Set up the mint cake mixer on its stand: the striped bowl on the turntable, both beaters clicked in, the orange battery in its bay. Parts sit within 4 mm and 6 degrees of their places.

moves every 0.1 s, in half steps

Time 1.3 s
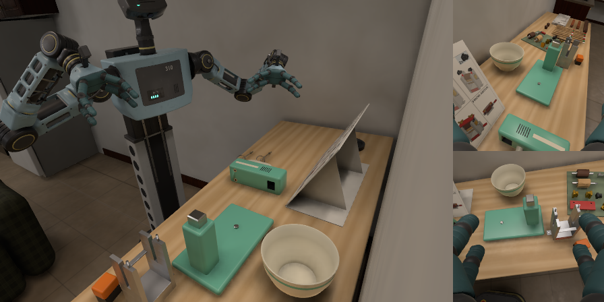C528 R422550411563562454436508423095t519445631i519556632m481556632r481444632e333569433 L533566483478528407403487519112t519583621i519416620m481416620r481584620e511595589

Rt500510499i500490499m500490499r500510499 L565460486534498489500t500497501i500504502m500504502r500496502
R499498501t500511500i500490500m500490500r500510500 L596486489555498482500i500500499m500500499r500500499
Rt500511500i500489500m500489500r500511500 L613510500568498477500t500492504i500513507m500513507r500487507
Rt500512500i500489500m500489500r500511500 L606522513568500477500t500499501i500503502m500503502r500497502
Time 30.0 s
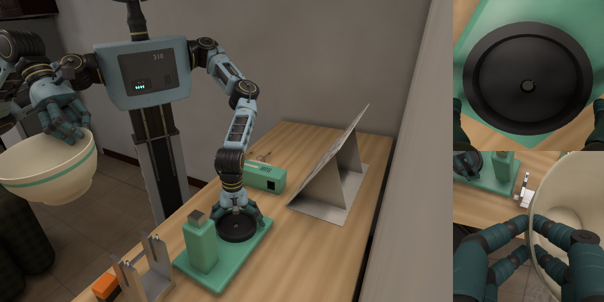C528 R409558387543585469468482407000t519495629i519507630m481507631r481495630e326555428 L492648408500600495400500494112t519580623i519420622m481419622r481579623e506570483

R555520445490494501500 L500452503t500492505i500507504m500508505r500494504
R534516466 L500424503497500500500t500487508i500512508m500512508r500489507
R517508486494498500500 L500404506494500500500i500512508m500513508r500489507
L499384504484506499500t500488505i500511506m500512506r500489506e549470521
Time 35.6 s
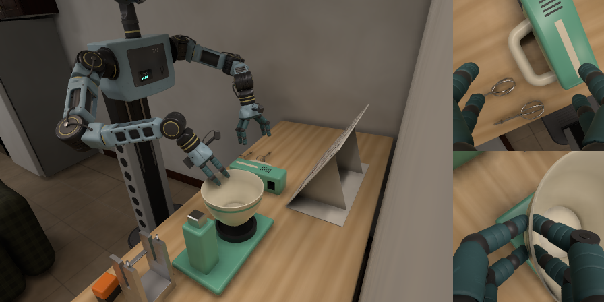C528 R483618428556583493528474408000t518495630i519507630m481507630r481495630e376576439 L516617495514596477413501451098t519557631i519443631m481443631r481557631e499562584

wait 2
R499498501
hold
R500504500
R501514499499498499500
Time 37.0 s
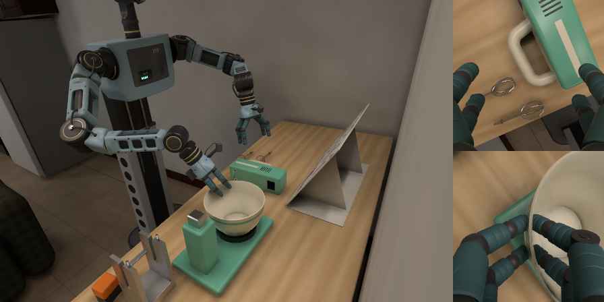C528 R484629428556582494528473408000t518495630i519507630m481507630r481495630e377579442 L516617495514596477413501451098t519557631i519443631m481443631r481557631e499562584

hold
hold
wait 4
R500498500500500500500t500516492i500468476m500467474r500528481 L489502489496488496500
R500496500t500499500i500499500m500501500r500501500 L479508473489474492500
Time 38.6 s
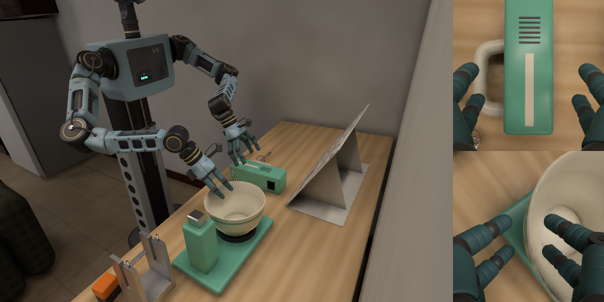C528 R484629427556582494528473408030t519477631i519523631m481523631r481476631e377579442 L507628478542587473445500416098t519557631i519443631m481443631r481557631e490570569

R499480504
R497460503
R499440501
R499430501
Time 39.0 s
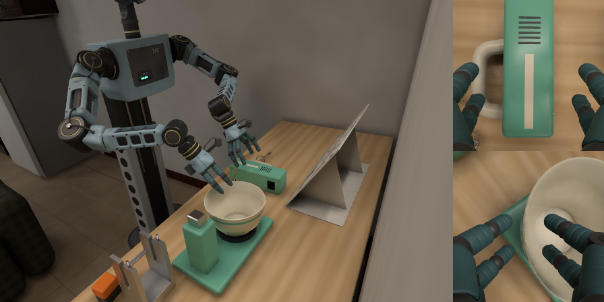C528 R484623427557582493528473408030t519477631i519523631m481523631r481476631e376578440 L507628478542587473445500416098t519557631i519443631m481443631r481557631e490571569

R500430503
R500440503
R500460503
R500478503
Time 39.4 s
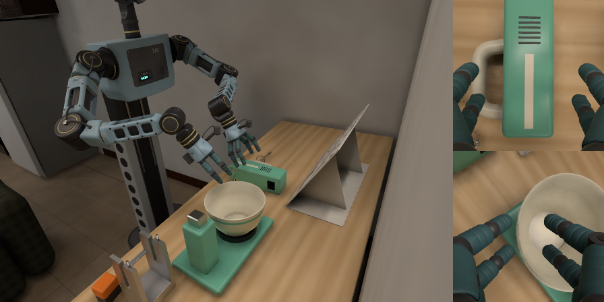C528 R484614427556582493528473408030t519477631i519523631m481523631r481476631e376575438 L507628478542587473445500416098t519557631i519443631m481443631r481557631e490571569

hold
hold
hold
L504522499
L510544496
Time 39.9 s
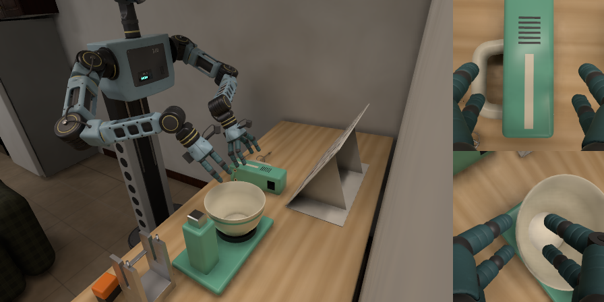C528 R484613427556582494528473408030t519477631i519523631m481523631r481476631e377574438 L507629478542587473445500416098t519557631i519443631m481443631r481557631e490571569

L513566493
L516572493t500495500i500505500m500506500r500495500
L517572492
L516564493i500505500r500495500
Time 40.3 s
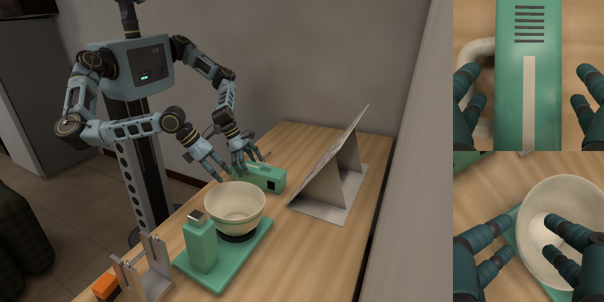C528 R484613427556582494528473408030t519477631i519523631m481523631r481476631e377574438 L510640476542587473445500416092t519554631i519446631m481447631r481554631e486574566

L510544496t500495500i500505500m500506500r500495500
Lt500495500i500505500m500506500r500494500
Lt500495500i500505500m500506500
Lt500495500i500505500m500506500r500495500
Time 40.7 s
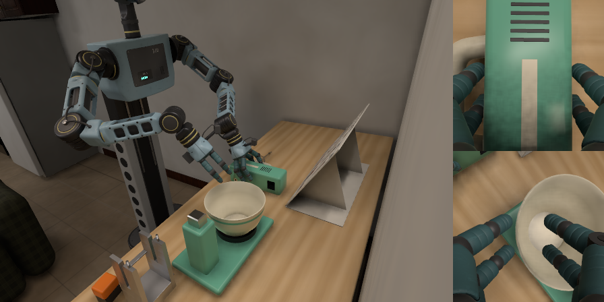C528 R484613427556582494528473408030t519477631i519523631m481523631r481476631e377574438 L511646475542587473445500416081t519549631i519451631m481453631r481549631e484575564

L499500504t500495500i500505500m500506500r500494500
Lt500495500i500505500m500506500
Lt500495500i500505500m500506500r500495500
Lt500495500i500505500m500501500r500495500
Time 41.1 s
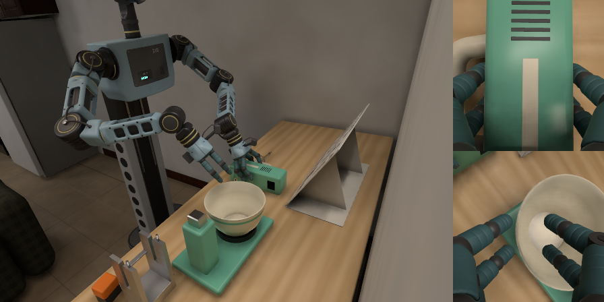C528 R484613427556582494528473408030t519477631i519523631m481523631r481476631e377574438 L511646475542587473445500416070t519543631i519457631m481457631r481543631e484575564

Lt500501500i500505500r500499500
Lt500492500i500512500m500513500r500488500
R499482504500502500500t500493500i500507501m500507501r500493501 L500486503t500474495i500539491m500541490r500461491
R500454506503504500500 L499462501t500457486i500559473m500560472r500440473
R501428513511514503500i500506500m500506500e521490496 L500434503t500453482i500564464m500564463r500435464
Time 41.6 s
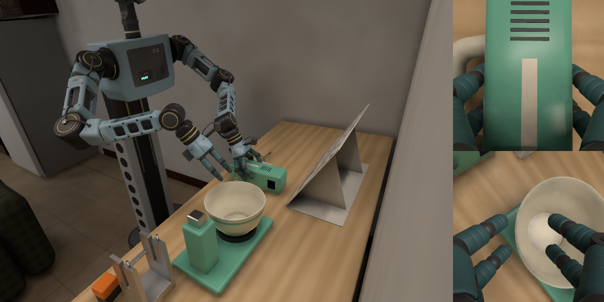C528 R484610427556582494527474407041t519471631i519528632m481528631r481472631e377574438 L511644475542587473445500416064t519540631i519459631m481459631r481540631e485575564

R503416523523528506500r500497500 L501410504499502499500
R506422534535544510500 L511388517501510496500r500437465
R510436544545558514500m500501500 L530372538506524489500m500564463
R511454548549568516500 L551362559510540484500
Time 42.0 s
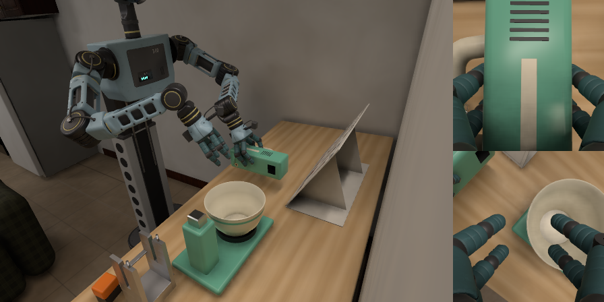C528 R485598432550586497504494400044t519470631i519530631m481530631r481470631e382572438 L513627478542586471439503421064t519540630i519459631m481459631r481540631e491570569

R513468552551572517500 L568362576513552479500
R511480554548576520500 L576366588516560476500
R510490555547578521500 L582368593517566475500
R508496557542578523500 L585370596518566473500
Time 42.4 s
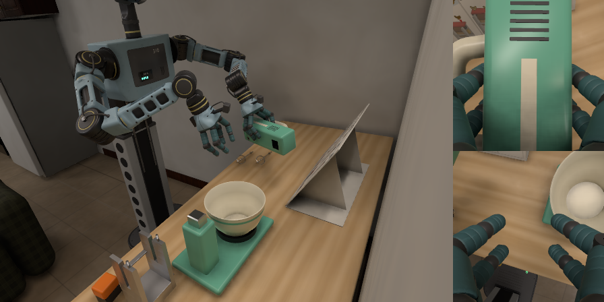C528 R487595441540591502462519410044t519470631i519530631m481530631r481470631e392572441 L526606491541584464418517446064t519540630i519459631m481459631r481540631e501558586

R506502557541580524500e559510534 L583372595516566473500
R506506557537580525500e558512538 L575384586514560475500
R504510555534582525500 L562404571511550480500
R504510549527574524500 L542430548508534486500
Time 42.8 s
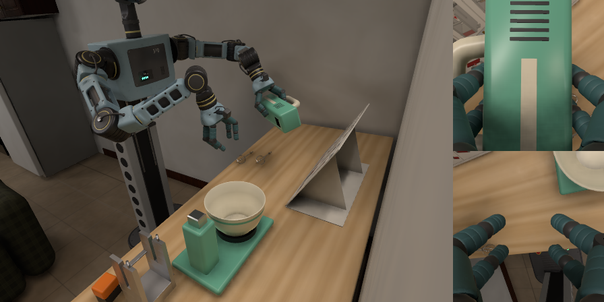C528 R488597450529595506424527441044t519470631i519530631m481530631r481470631e400574446 L538590504539582457408531476064t519540630i519459631m481459631r481540631e503548602

R500510540520562520500e534494517 L524458527
R499506527511542514500e523488506
R497502514506524508500 L500488503500502497500
R496500504503510503500
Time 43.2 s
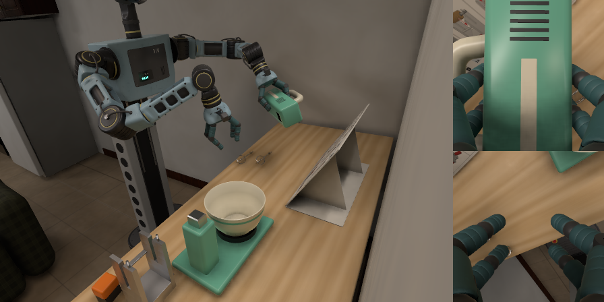C528 R489598454523597507411524462044t519470631i519530631m481530631r481470631e404573448 L540587506538582457408533482064t519540630i519459631m481459631r481540631e503546605

hold
hold
R496498501
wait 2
L494494500
R494498500 L492494500
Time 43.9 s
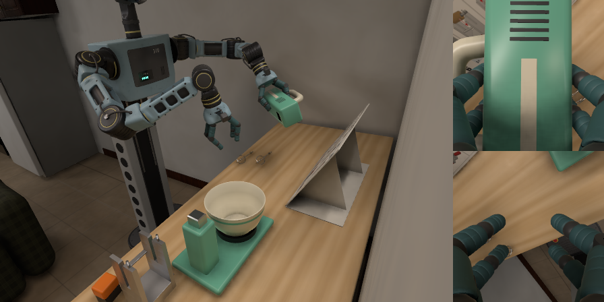C528 R489598454523597507410524463044t519470631i519530631m481530631r481470631e404573448 L540587506538582457408534482064t519540630i519459631m481459631r481540631e503546606

hold
hold
L496496501
hold
hold
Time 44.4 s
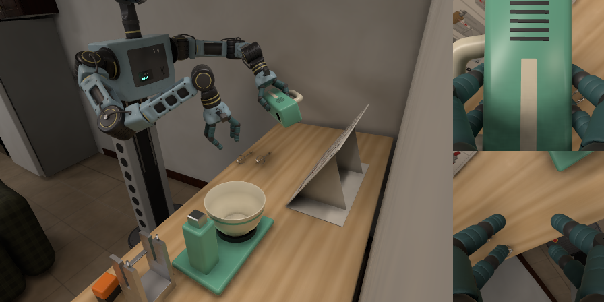C528 R488598454523597507410524463044t519470631i519530631m481530631r481470631e404573448 L540587506538582457408534482064t519540630i519459631m481459631r481540631e503546605

L496494501 B500500501
B502498507
B504495520
B508491536
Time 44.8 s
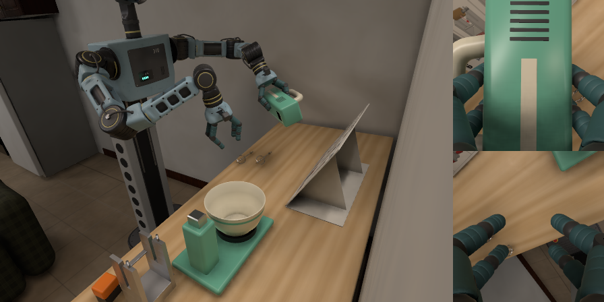C528 R491598455523597508411524461044t519470631i519530631m481530631r481470631e407573447 L541587509539582458408534479064t519540630i519459631m481459631r481540631e502546607

B510488550
B513485561
B515483569
B516482574
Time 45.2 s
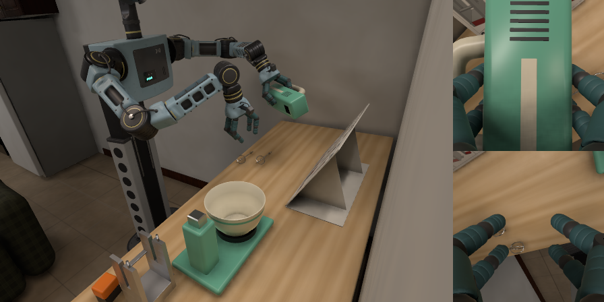C528 R507598466521597511419524446044t519470631i519530631m481530631r481470631e426573444 L548587527546582465413534464064t519540630i519459631m481459631r481540631e493546617

B516482576
B516482574
B515483570
B513485562
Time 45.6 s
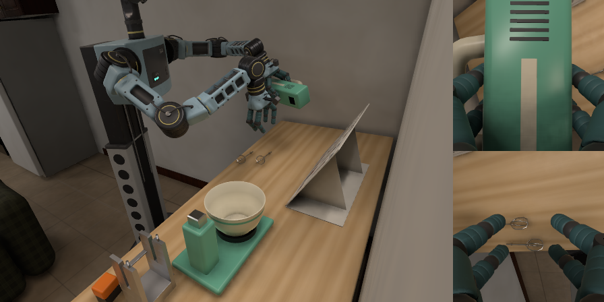C528 R526598484518597516432524430044t519470631i519530631m481530631r481470631e451573445 L552587552552582475422534447064t519540630i519459631m481459631r481540631e479546629

B511488552
B508490539
B505494525
hold
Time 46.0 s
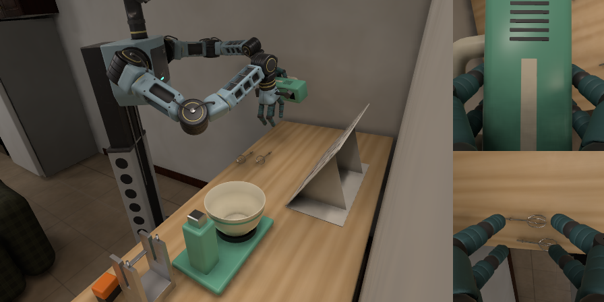C528 R534598495516597518441524423044t519470631i519530631m481530631r481470631e464573448 L552587566555582482430534437064t519540630i519459631m481459631r481540631e470546634

hold
hold
hold
hold
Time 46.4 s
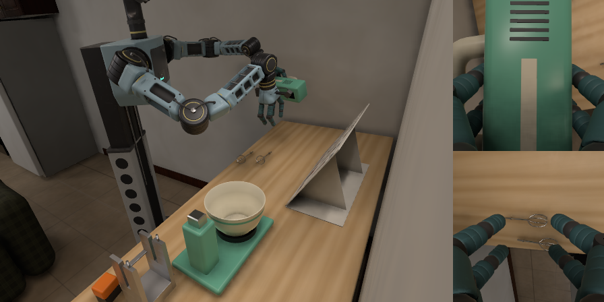C528 R534598496516597518442524422044t519470631i519530631m481530631r481470631e464573448 L552587567555582482430534437064t519540630i519459631m481459631r481540631e470546634

R494502506500514506500e507492504
R489504514500530511500e511488508
R482508527500552520500e517482514
R477510534499568524500e521480521
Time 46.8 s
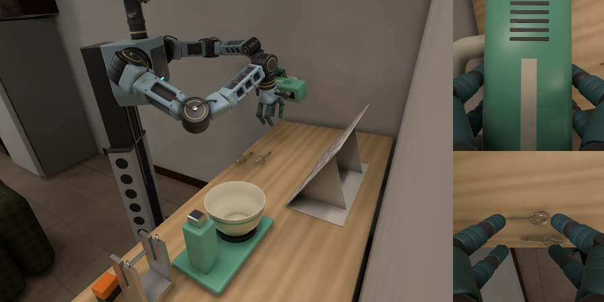C528 R533599497513598516431521431044t519470631i519530631m481530631r481470631e466572449 L552587567555582482430534437064t519540630i519459631m481459631r481540631e470546634

R475514540496580527500e524474524
R475518540494586525500e525472525
R475526537490588524500e524470524
R475532534489588523500e521478530
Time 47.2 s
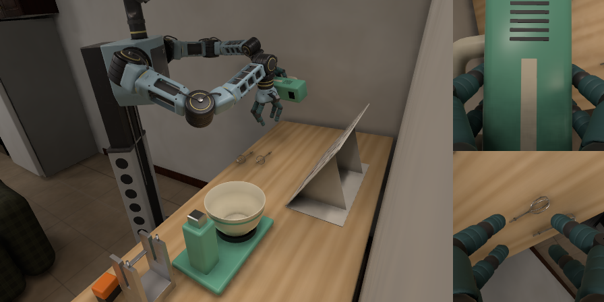C528 R529602504504600508405507469044t519470631i519530631m481530631r481470631e469568452 L552587567555582482430534437064t519540630i519459631m481459631r481540631e470546634

R475542534484588518500
R476554530482590516500
R476572530480588511500
R477590525480584508500
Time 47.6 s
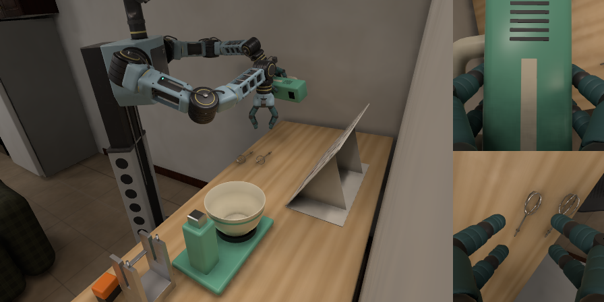C528 R526611509496600499402496518044t519470631i519530631m481530631r481470631e471568459 L552587567555582482430534437064t519540630i519459631m481459631r481540631e470546634

R480616523482572504500
R484634516484558501500
R489628508489538500500
R492604503
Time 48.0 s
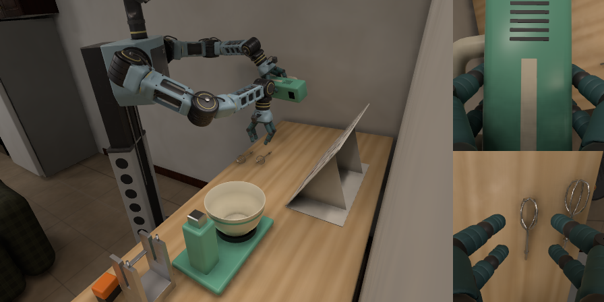C528 R523630512492599491415497552044t519470631i519530631m481530631r481470631e469574467 L552587567555582482430534437064t519540630i519459631m481459631r481540631e470546634

R493564499
hold
hold
R497500497 Lt500455484
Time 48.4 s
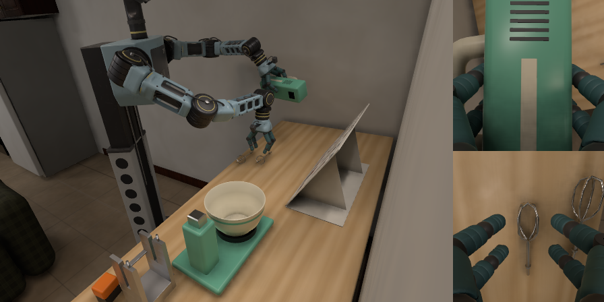C528 R523639512492599490416498555044t519470631i519530631m481530631r481470631e468576469 L552587567555582482430534437064t519540630i519459631m481459631r481540631e470546634

hold
hold
R496516499
R496534499
R494550497501502501500
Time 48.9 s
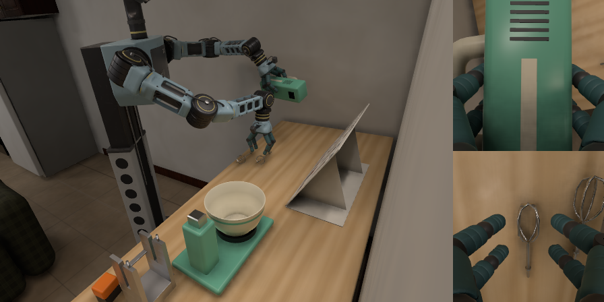C528 R523641512492599490416498555044t519470631i519530631m481530631r481470631e468577469 L552587567555582482430534437064t519540631i519459631m481459631r481540631e470546634

R496556499t500506500i500495500m500495500r500505500
R496554499
R496550499m500495500r500505500
R496532499t500506500i500495500m500495500r500505500
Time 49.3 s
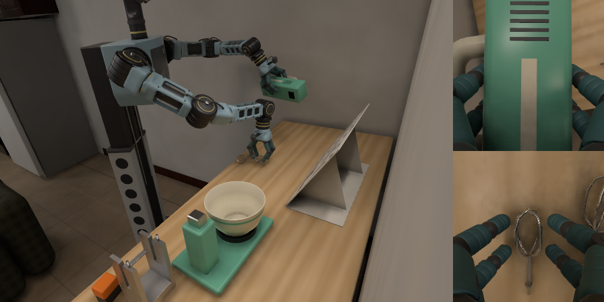C528 R523649512491599491417497555036t519475631i519526631m481527631r481473631e467578473 L552587567555582482430534437064t519540631i519459631m481459631r481540631e470546634

Rt500506500i500495500m500495500r500506500
Rt500506500i500495500m500495500
Rt500506500i500495500m500495500r500505500
Rt500506500i500495500m500495500r500505500
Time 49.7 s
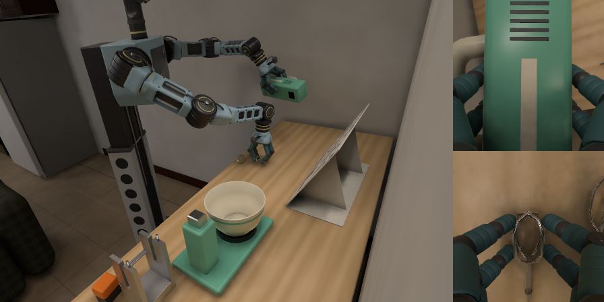C528 R523652512491599491417497555023t519482631i519521631m481521631r481479631e467578474 L552587567555582482430534437064t519540631i519459631m481459631r481540631e470546634

Rt500506500i500495500m500495500r500505500
Rt500506500i500495500m500495500r500505500
Rt500506500i500495500m500495500r500505500
Rt500501500i500501500m500495500r500505500
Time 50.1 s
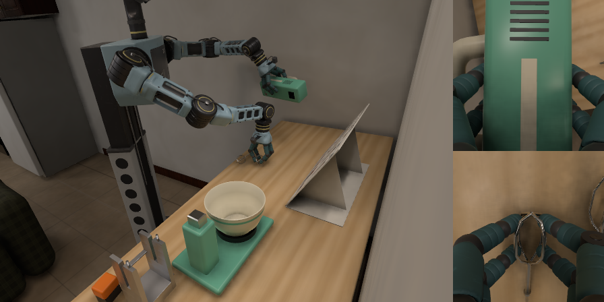C528 R523652512491599491417497555012t519488632i519516631m481516631r481485631e467578474 L552587567555582482430534437064t519540631i519459631m481459631r481540631e470546634

Rt500499499i500501500m500499500r500506500
Rt500510496i500487495m500488495r500512495
Rt500526486i500464479m500466479r500534478
Rt500536474i500451458m500452457r500546457
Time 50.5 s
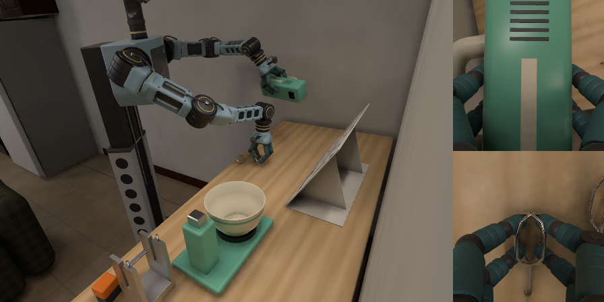C528 R523652512491599491417497555008t519491630i519515631m481513631r481489631e467578474 L552587567555582482430534437064t519540631i519459631m481459631r481540631e470546634

Rt500537469i500450450m500451449r500547450
R496486499t500536470m500451450r500546451
R496464499t500535471m500451451r500546452
R494440500501500499500t499535472
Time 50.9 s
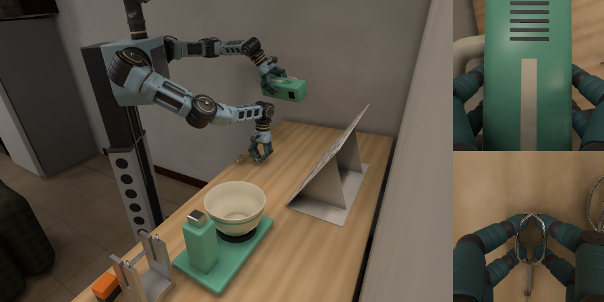C528 R523651512491599491417497555006t519493629i519514631m481513630r481490630e467578473 L552587567555582482430534437064t519540631i519459631m481459631r481540631e470546634

R493420504503500497500
R484404524507504493500e499498470
R470392549514510486500
R458388576521516479500
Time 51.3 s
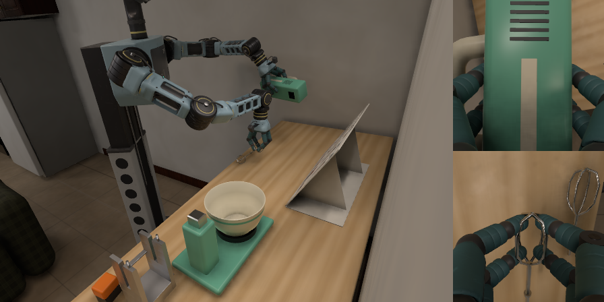C528 R521637516495600495418499557006t519492629i519514630m481513630r481490630e467578467 L552587567555582482430534437064t519540631i519459631m481459631r481540631e470546634

R448390598525520475500
R445396609530522473500
R445398617533522470500
R455404616531520472500e506496523
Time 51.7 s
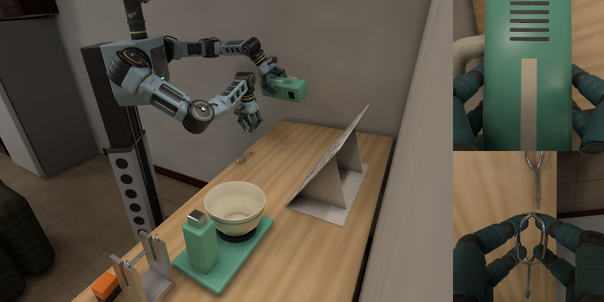C528 R514619533510599509425502566006t518492629i519514630m481513630r481490630e465581466 L552587567555582482430534437064t519540631i519459631m481459631r481540631e470546634

R470414609527518476500e514484537
R492430593520514483500
R513450572
R520468548
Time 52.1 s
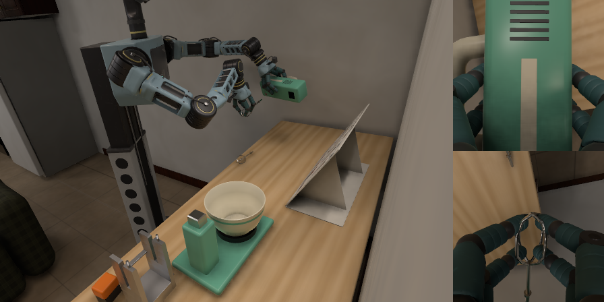C528 R512607549523595519431502572006t519492629i519514630m481513630r481490630e467578473 L552587567555582482430534437064t519540631i519459631m481459631r481540631e470546634

R517482525504500499500
hold
hold
hold
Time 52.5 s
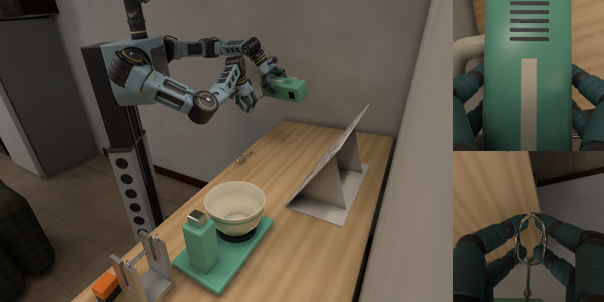C528 R514605553523595521431501572006t519492629i519514630m481513630r481490630e468576476 L552587567555582482430534437064t519540631i519459631m481459631r481540631e470546634

Ri500450449r500546453
hold
R504498504
R513496510499500501500
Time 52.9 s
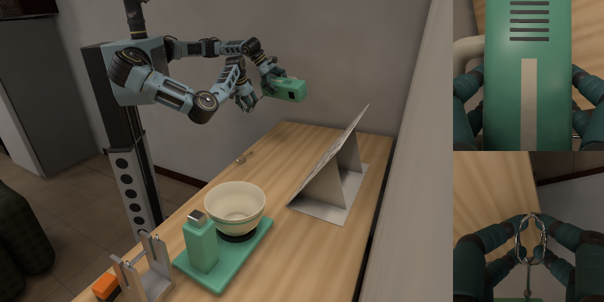C528 R515605553523595521431501572006t519492629i519514630m481513630r481490630e468576476 L552587567555582482430534437064t519540631i519459631m481459631r481540631e470546634

R517492514
R517492514
R511492511
hold
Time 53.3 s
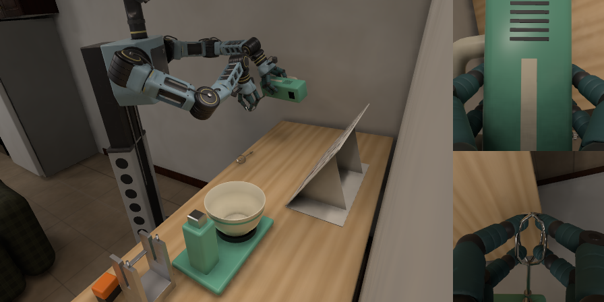C528 R518605556522595520431501572006t519492629i519514630m481513630r481490630e470573480 L552587567555582482430534437064t519540631i519459631m481459631r481540631e470546634

hold
hold
hold
R503494503
R508492508
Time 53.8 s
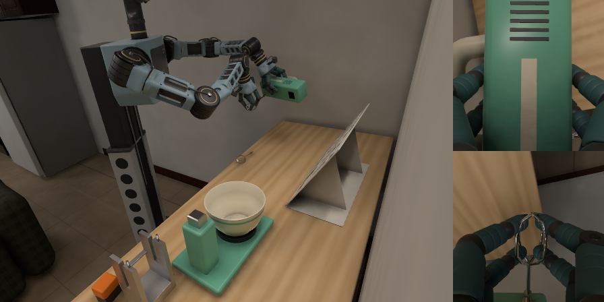C528 R518604556522595520431501572006t519492629i519514630m481513630r481490630e470573480 L552587567555582482430534437064t519540631i519459631m481459631r481540631e470546634

R513490513 L496494499497496500500
R513490513 L494494497496494501500
R511490511r500546454 L494494497494492500500
R511492511 L494494497493490501500
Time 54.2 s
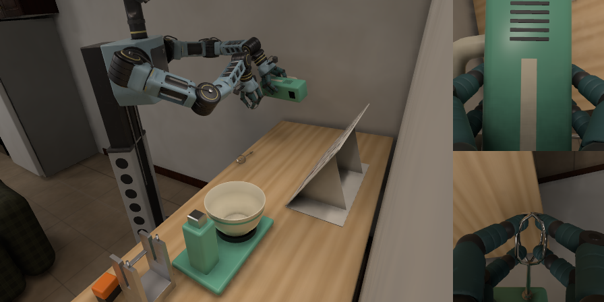C528 R521603559522595520431501572006t518492629i519514630m481513630r481490630e471571483 L552587567555582482431532435064t518539631i519459631m481459631r481539631e470546634

R511492511 L494494497493490501500
R511490511 L492494494492490503500
R510490510 L490496493493490501500
Ri500450451r500546452 L489496489
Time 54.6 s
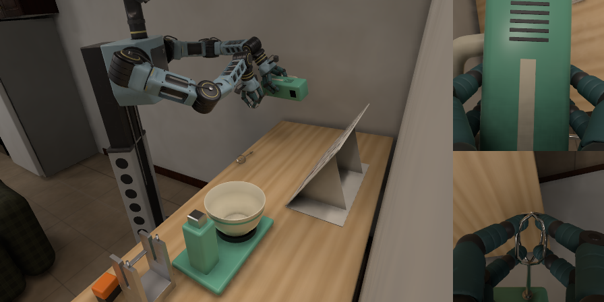C528 R522603560522596520431501572006t518492629i519514630m481513630r481490630e471569485 L553586568555581482433531433064t518538630i519458631m481457631r481537631e470546634

hold
hold
hold
R497496500 L486498489497498500500
R493498496t500529480i500457466m500458466r500540467 L486498489500502500500
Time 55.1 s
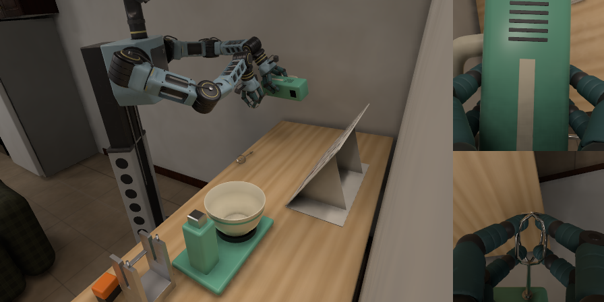C528 R522603560522595520431501572006t519492629i519514630m481513630r481490630e471569485 L553586568555581482432532434064t518538630i519458631m481457631r481537631e470546634

R487500490t500511495i500482492m500483492r500516492 L486498489503504500500
R484500487t500499500i500501500m500501500r500499500 L489496492504506499500
R486500489t500497500i500503500m500503500r500497500
Rt500495500i500505500m500505500r500495500
